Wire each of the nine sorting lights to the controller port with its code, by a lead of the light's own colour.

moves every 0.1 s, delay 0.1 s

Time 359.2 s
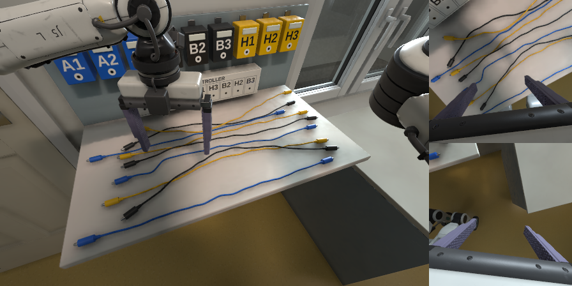C547 R632580281500600500600500493128e560527297 L478581319500600500600500494128e407526298

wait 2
R501499499
R502498497499500499500
R504496495497500498500
R505495493496500498500e501507501
R506493491496500497500e503509501
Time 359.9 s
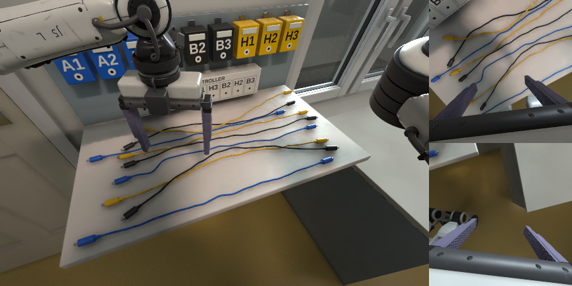C547 R634579279502600496600497493128e561528297 L478581319500600500600500494128e407526298

R508491489495501497500e503508501
R509489487494501496500e505506500
R509487486493501495500e505508500
R509485485492501495500e503511501
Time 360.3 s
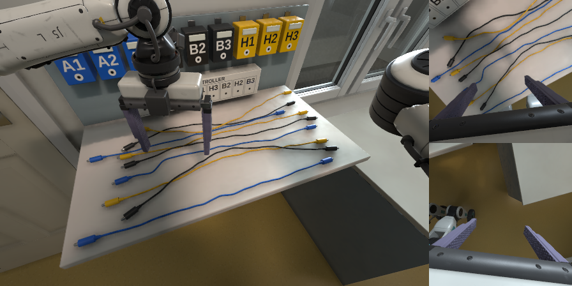C547 R637575274507599489599492493128e562531297 L478580319500600500600500494128e407526298

R509482484490501495500e506511500
R509481483490501494500e507514501
R508478482489501493500e505516500
R508474482487501492500e507515499
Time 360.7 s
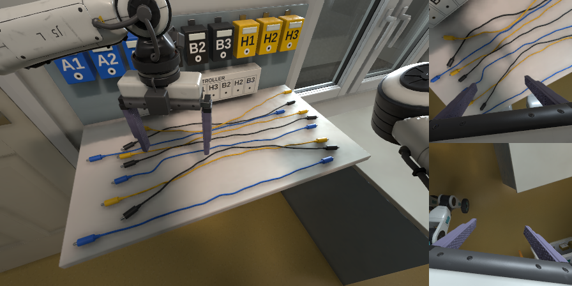C547 R641566267516595475598482493128e565537297 L478580319500600500600500494128e407526297

R506472482486502492500e506516499
R504469484486503491500e508518498
R501467485485503491500e509521497
R498464487483503491500e507519497
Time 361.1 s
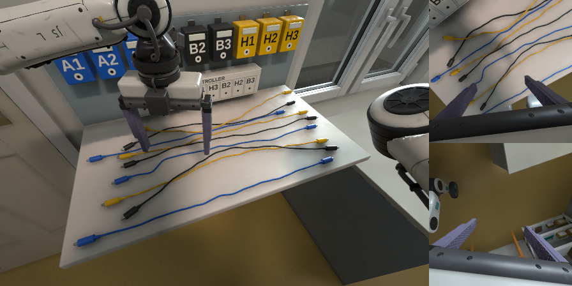C547 R643552259528583452594466496128e568546296 L478581319500600500600500494128e407526298

R495463489483503490500e508521496
R491461493482504488500e509522495
R487460496481504488500e508522494
R482461500481505487500e509523493
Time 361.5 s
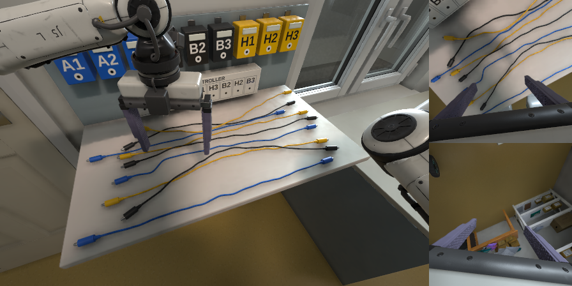C547 R640536256536565433588452501128e572554294 L478581319500600500600500494128e407526298

R478462504480505486500e509524492
R474464509479506485500e511525490
R472466512479507482500e516527486
R475468512477508478500e526528481
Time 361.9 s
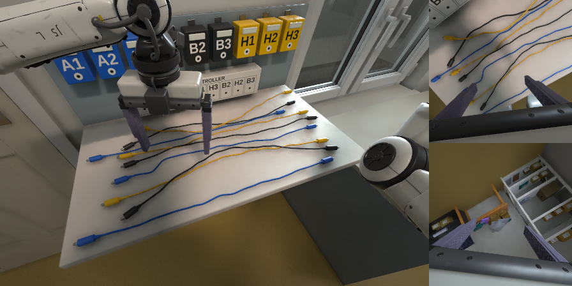C547 R628518259541527413573433514128e577565290 L478580319500600500600500494128e407526298

R481471511476510476500e537528474
R486474510475511475500e544524469
R487478512475511475500e546519465
R483482515474511476500e545514462
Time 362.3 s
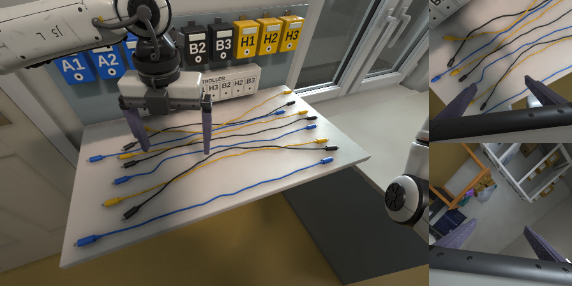C547 R621508264531484406551420531128e594576277 L478581319500600500600500494128e407526298

R474485517473514477500e543509459
R458490518473522481500e542503458
R441499516478531485500e538497460
R433510513487535488500e532492465
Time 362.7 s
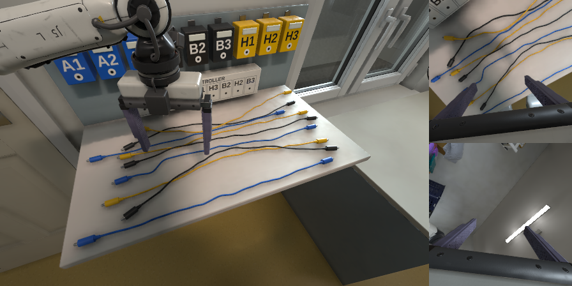C547 R602503272488440421539424552128e612578259 L478581319500600500600500494128e407526298

R434521511496536488500e527489470
R436531511504536487500e523487474
R438539512512535485500e520484479
R443542514520534483500e518481484
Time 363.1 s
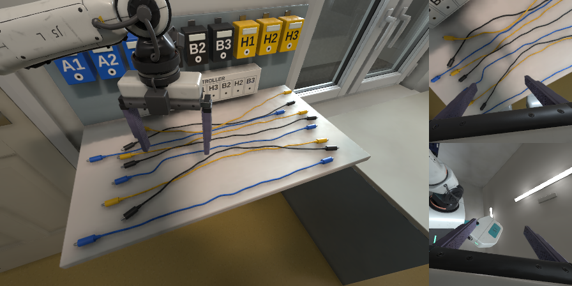C547 R574516278439449439545415527128e622573247 L478581319500600500600500494128e407526298

R452539520526533480500e515479491
R462530530531532479500e511479497
R473520539535531480500
R485511548538530480500
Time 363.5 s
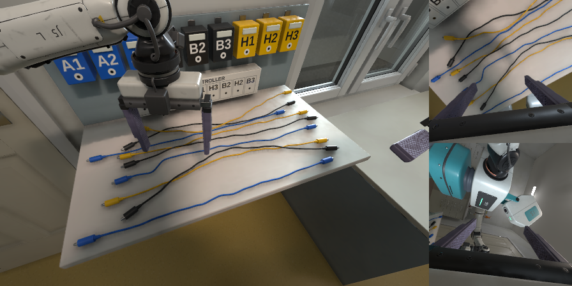C547 R557530290407494465517406470128e627564245 L478581319500600500600500494128e407526298

R497502556540530481500
R509493561541530481500
R520483561542528480500
R527475557544524478500
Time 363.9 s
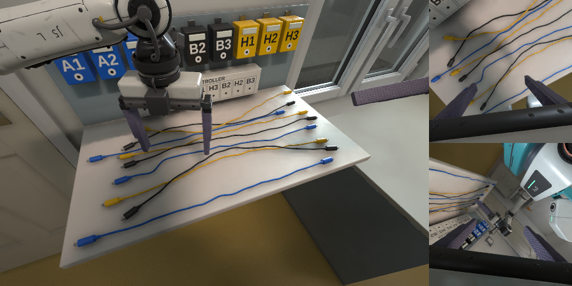C547 R559530312404527508475434429128e630555247 L478581319500600500600500494128e407526298

R524477545542517473500
R511492526533506469500e503476504
R497510508522495468500e502475505
R493523497513490469500e502478502
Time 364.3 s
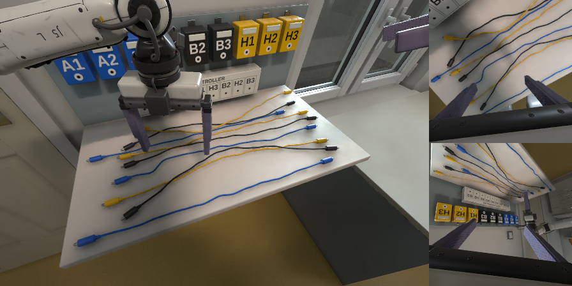C547 R567526328425549544448496415128e631545249 L478581319500600500600500494128e407526298

R496527492509489471500e501480502
R502527491507488471500e501481501
R507525491506489472500e501481501
R511523491504489473500e501481499 Le501499500
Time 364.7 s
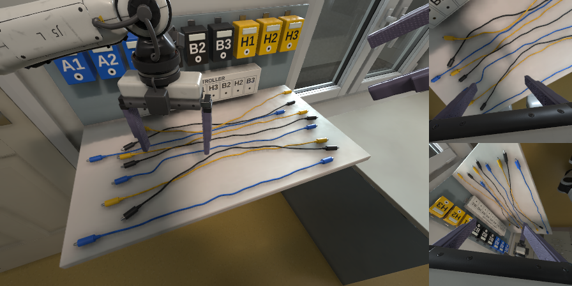C547 R567540325449576540473530409128e631537249 L478581319500600500600500494128e407526298

R516521491503489474500e500481498
R519518491502490475500e501484496
R520516491502491477500e500484496
R522514491501491478500e501486494
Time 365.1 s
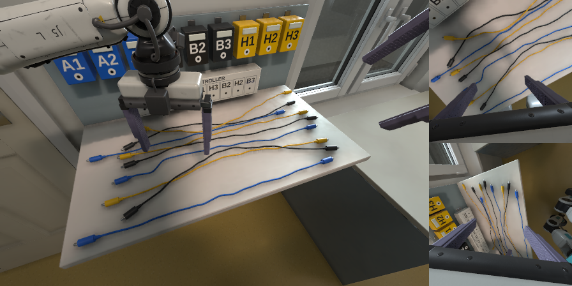C547 R574547321475589538501539408128e631529247 L478581319500600500600500494128e407525298

R524512491500491479500e500487495
R524510490499492480500e500488495
R523508490498493481500e500488495
R523506490498494482500e500488494
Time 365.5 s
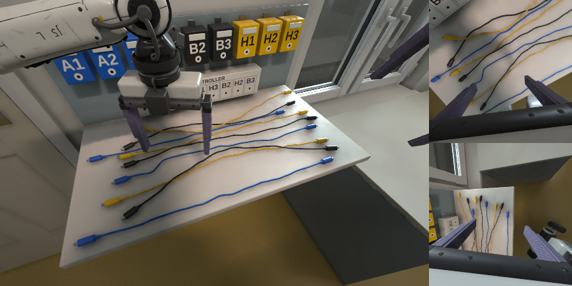C547 R585552316499594535524534409128e632524245 L478581319500600500600500494128e407526298

R523504490498494483500e500491494
R523503490497494485500e500492494
R521502491497495486500e500492494
R520502491497496487500e500492494
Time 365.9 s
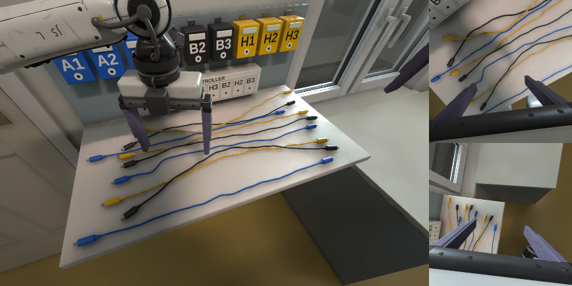C547 R595553312518593532539523411128e632520242 L478580319500600500600500494128e407525298

R518501491497496488500e500494495
R517500492497496489500e500494495
R515500492497497491500e500495495
R514500492497498492500e499496497
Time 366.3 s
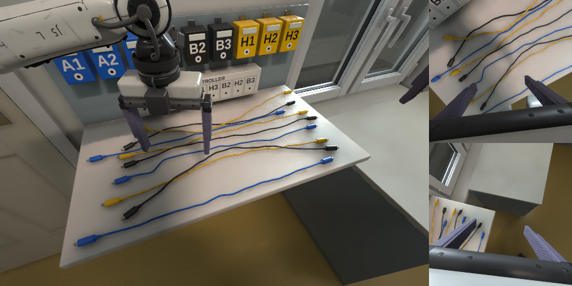C547 R602554309530590530547513413128e632518239 L478581319500600500600500494128e407526298

R512500493497498493500e500497496
R510499494497498493500e500496497
R509499495498498494500e500497497
R507500496498498496500e500498497
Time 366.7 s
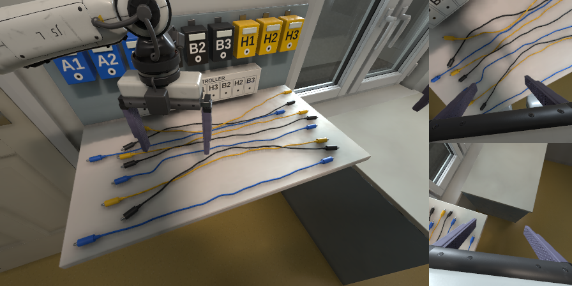C547 R607553306539588527550504414128e632516237 L478580319500600500600500494128e407525298

R506500496498499497500
R504499497499499497500
R502500498
R501500499
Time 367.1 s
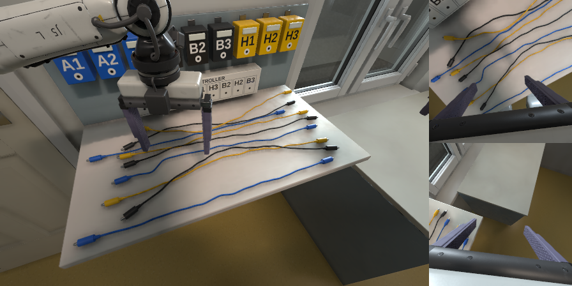C547 R609553304543587526552500415128e632516237 L478580319500600500600500494128e407525298

hold
hold
hold
B500500498
B500500492
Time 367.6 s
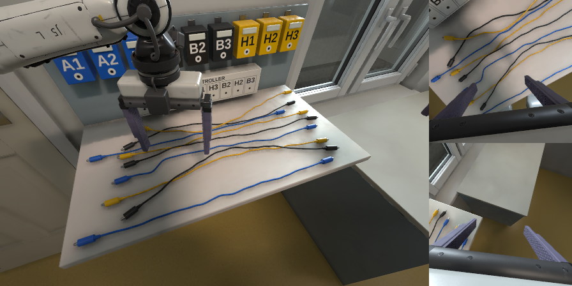C547 R609553304543587526552500415128e632516237 L478580319500600500600500494128e407525298

B500500483
B500500473
R501500500 L501500500 B500500464
R501500499 B500500456
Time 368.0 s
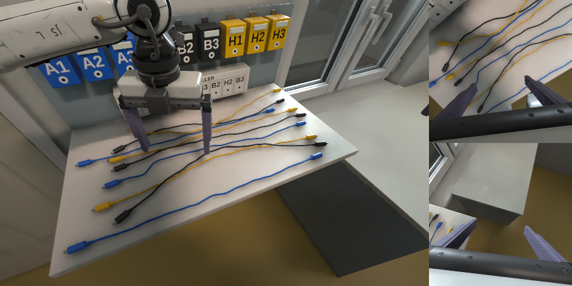C547 R609553304543587526552500415128e632516237 L478580319500600500600500494128e407525298

B500500448
B500500441
L501500500 B500500436
R501500500 B500500431
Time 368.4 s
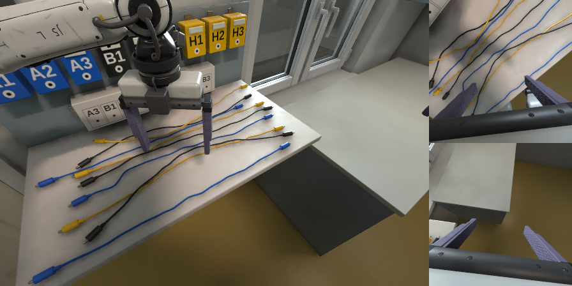C547 R609553304542587526552500415128e632517240 L478580319500600500600500494128e405525295

B500500426
R500500499500501500500 B500500423
R500500499 B500500421
B500500420
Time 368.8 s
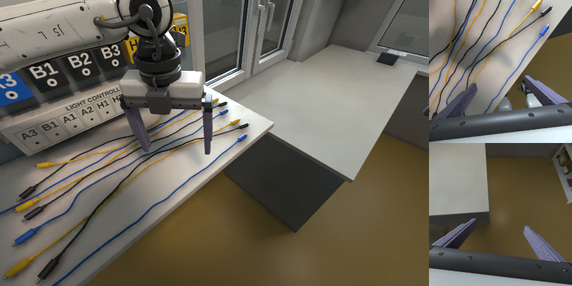C547 R609553304543587526552500414128e632517236 L478580319500600500600500494128e408525298

B500500420
B500500421
B500500423
B500500427
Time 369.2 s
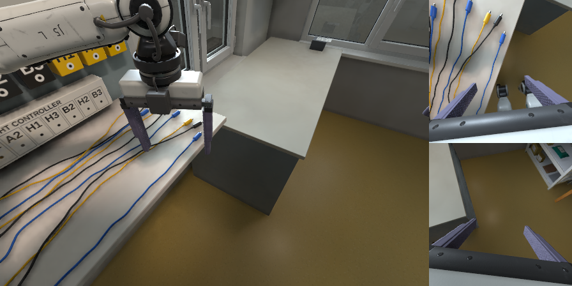C547 R609553304542587526552501414128e632517240 L478580319500600500600500494128e405525295

B500500431
B500500436
B500500442
R499500501 B500500449
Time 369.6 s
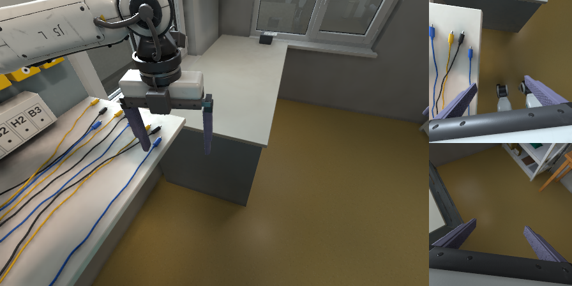C547 R609553304542587526552501414128e632517236 L478580319500600500600500494128e408525298

B500500457
L499500500 B500500465
B500500473
B500500482
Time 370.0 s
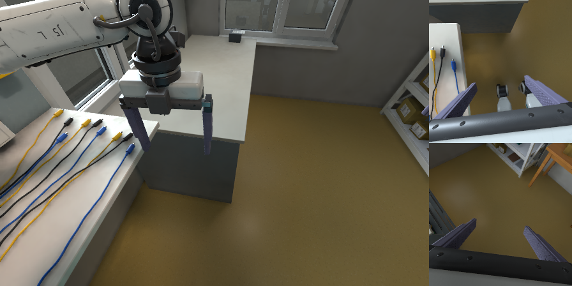C547 R609553304543587526552501414128e632516236 L478580319500600500600500494128e407525298

R499500501 L499500500 B500500492
B505500498
B517500500
B531500500
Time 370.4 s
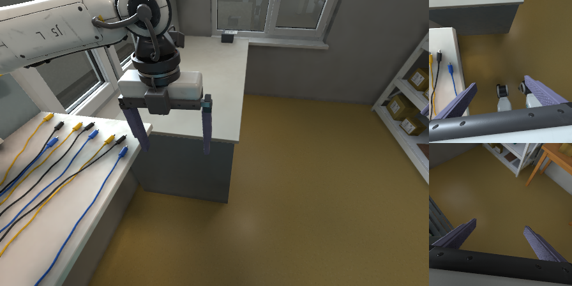C547 R609553304543586527552501414128e632516238 L478580320500600500600500494128e407526298

R501502503499499500500 B544500500
B553500500
B558500500
B559500500
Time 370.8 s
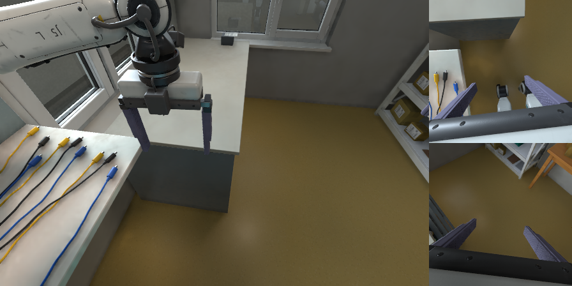C547 R609553304542587526552500415128e632516237 L478580319500600500600500494128e407525298

B555500500
B546500500
B534500499
B520500499
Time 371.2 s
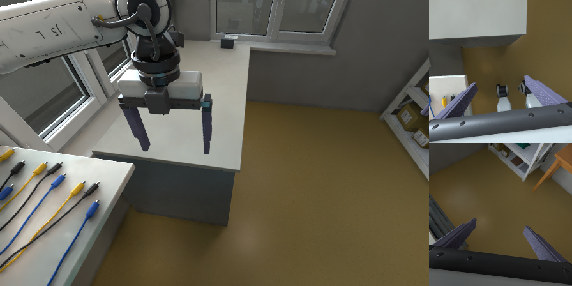C547 R609553304542587526552500415128e632516235 L478581319500600499600500494128e407525296

B507500501
B500500505
B498500511
B499500519
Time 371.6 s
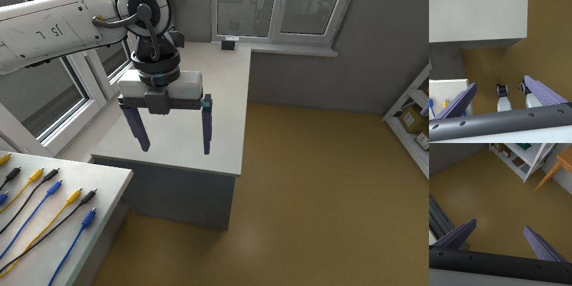C547 R609553304542587526552500415128e632516236 L478580319500600500600500494128e408526299

B500500526
R499500501 L499500500 B501500533
B501500540
B501500546
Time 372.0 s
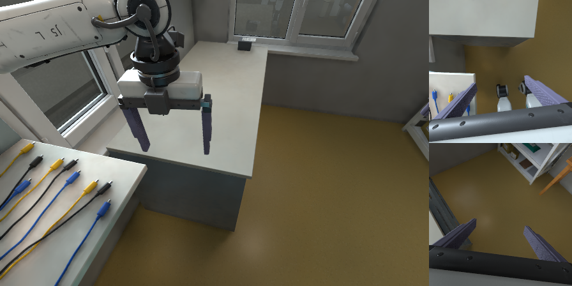C547 R609553304542587526552500415128e632516237 L478580319500600500600500494128e407525298

B500500551
R499499500 L499500500 B500500557
B500500562
B500500567
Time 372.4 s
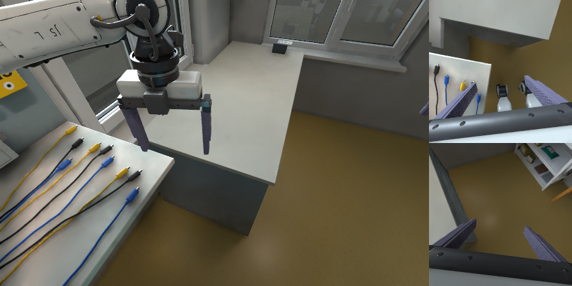C547 R609553305542587526552500415128e633516234 L477580319500600500600500494128e409525300

B500500571
R500500500 B500500574
B500500577
B500500579
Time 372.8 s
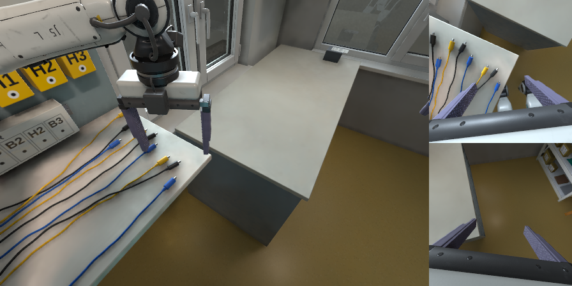C547 R609553305542587526552500415128e633516233 L478580319500600500600500494128e409526300

B500500581
B500500582
B500500583
B500500582
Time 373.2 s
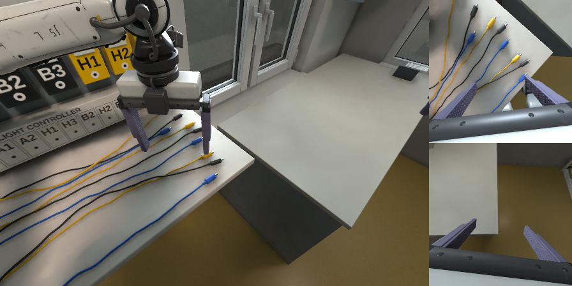C547 R609553305543587526552500415128e632516237 L478580319500600500600500494128e407526297

B500500581
B500500580
B500500578
B500500576
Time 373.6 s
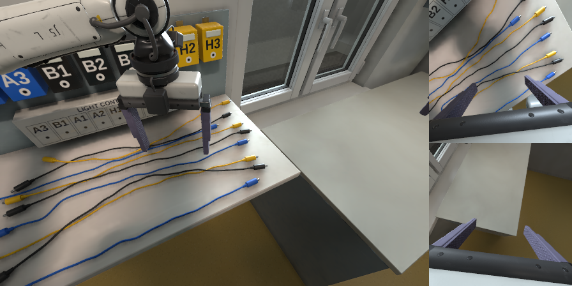C547 R609553305543587526552500415128e633516233 L478580319500600500600500494128e409526300

B500500572
B500500568
B500500564
B500500559
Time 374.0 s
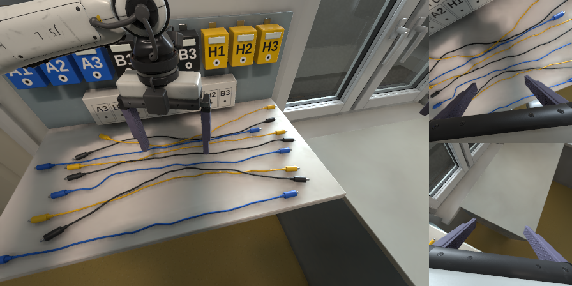C547 R609553305543587526552500415128e632516237 L478580319500600500600500494128e407526297

B500500553
B500500547
B500500542
B500500535
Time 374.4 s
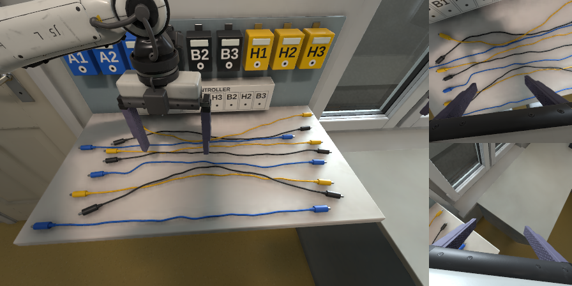C547 R609553305543587526552500415128e632516235 L478580319500600500600500494128e408526299

L501500500 B500500528
R501500499 B500500521
B500500515
R501500499 B500500508
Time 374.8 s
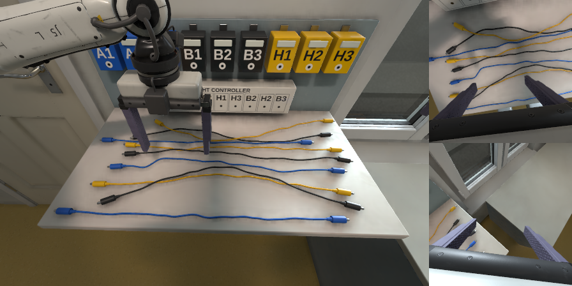C547 R609553304543587526552500415128e632516237 L478580319500600500600500494128e407526298

hold
L501500500
hold
hold
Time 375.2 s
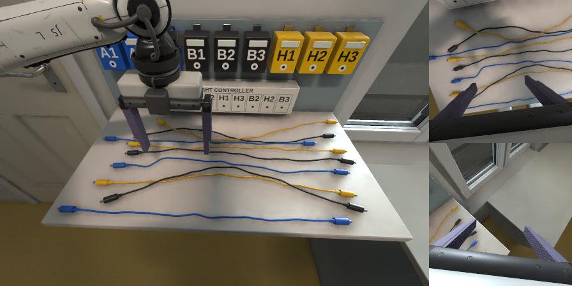C547 R609553304542587526552500415128e632516237 L478580319500600500600500494128e407526298

R500501501500500500460 L499500501500500500460
R498504508501500501460 L496500505501498500460
R495508517502500501460 L492501511503495501460
R492512529504499503460 L487501518505491502460
R490516539506498504460 L483501524507487503460
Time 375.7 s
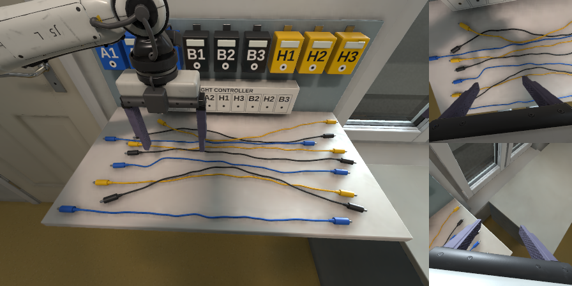C547 R608556310541587528553503415086e631516240 L476581323499600503600501499094e406525297

R489519542508498505460 L481502526508486504460
R489519543508499505460 L481502526508485504460
R489519543508499505465e494500516 L481502526509485503460
R488519543508498505500e494500515 L481502527509485503460
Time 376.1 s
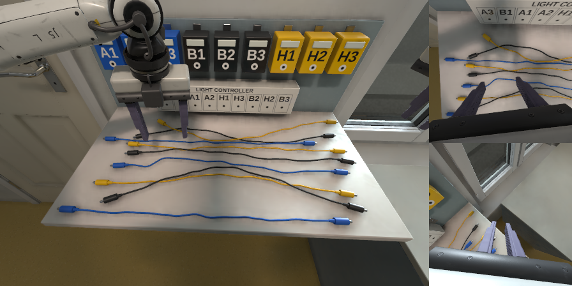C547 R602565330534586539553517417000e629516248 L466582336491598515597505524049e404525296

R488519543508498505500 L482502528509485504477
R489519543508498505500 L484503528509486504500
R489519543508498505500 L485505528509486504500
R489519542508498505500 L487507529508485503500
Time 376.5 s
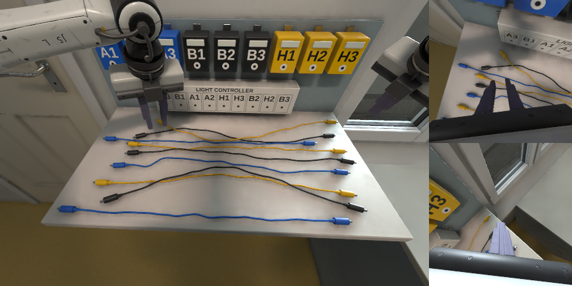C547 R598573349526583549554529421000e625518256 L459583348481595525589506546026e405525297

R489520542509498505500 L491509529508485503500
R489521541509499506500 L495511529509486504500
R491521536508499506500 L498512526509486504500
R493521529508498505500e495509510 L500511522509486503500
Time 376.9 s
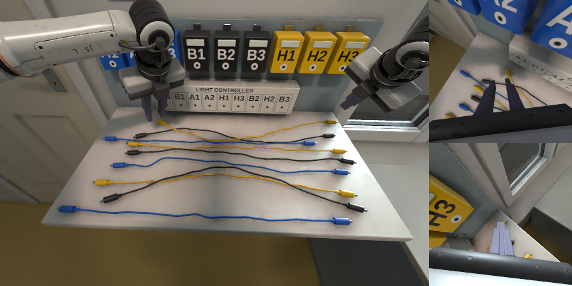C547 R594582364520579557552541425000e621523264 L456587359471591530577504563026e413527300

R496519518507498504500 L501508517508488503500
R498515508505499503500 L500506512505492502500
R500509502 L500503506503496501500
hold
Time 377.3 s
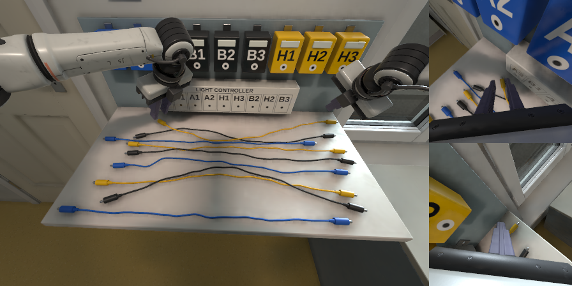C547 R592590371515575564551550430000e621526265 L456591366462587533566500575026e419529302

hold
hold
R501508504
R502517507 L500500500
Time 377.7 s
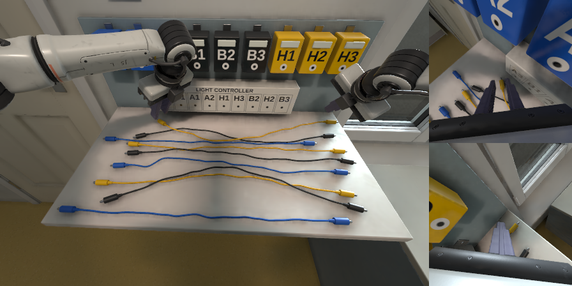C547 R592591372515575564551550430000e621527266 L456590366462586534566500575026e419529302

R502522506
R500520502
R499513497
R500506493
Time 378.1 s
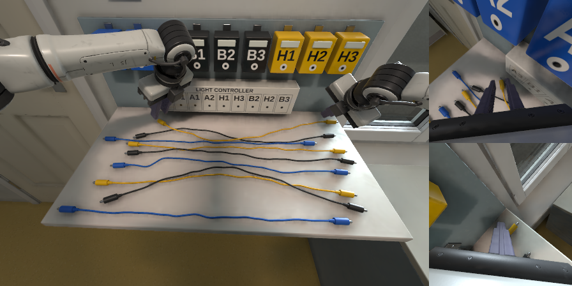C547 R593598373515575564551550430000e620530267 L456591366462586534566500575026e419529302

R500503488
R500501484
R500501483500500500500
R500501483
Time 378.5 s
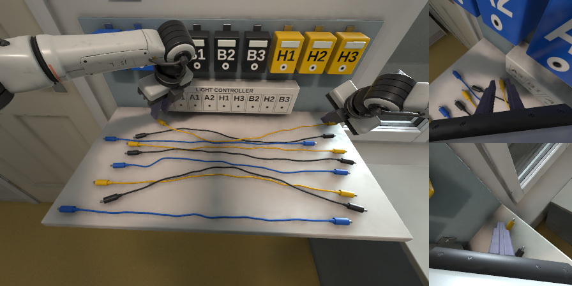C547 R592599368515575565551550430000e624530263 L456591366463586533566500575026e419529302

R500501482
R499501482
R499501482
R500501484
